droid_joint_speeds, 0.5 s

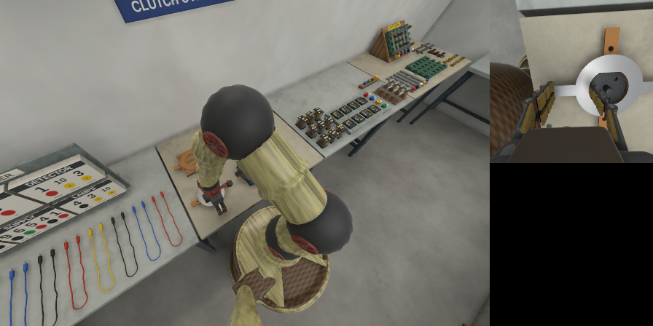R joints -20 -3 45 121 0 17 -70, 341 112 32, 0 0 -100, 100 -1 0, 74. Torso joints 253. Camera 32 155 880, 44 -30 -85, -55 -83 0

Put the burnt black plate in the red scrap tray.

[0.00, 0.00, 0.00, 0.00, 0.00, 0.00, 0.00, 0.32, 0.000]
